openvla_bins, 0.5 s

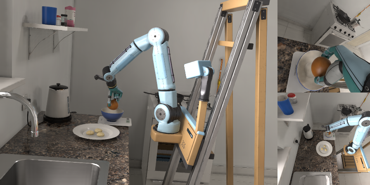R -171 73 1881, -11 98 17, 42 -11 90, 64, tips 15 5 124, 24 84 125, 6 85 125, -10 43 56, -22 41 51. Camera 600, 9 -98 -20

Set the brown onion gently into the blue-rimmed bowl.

124 167 136 128 128 128 132 128 128 128 128 128 128 128 128 128 128 128 128 128 128 128
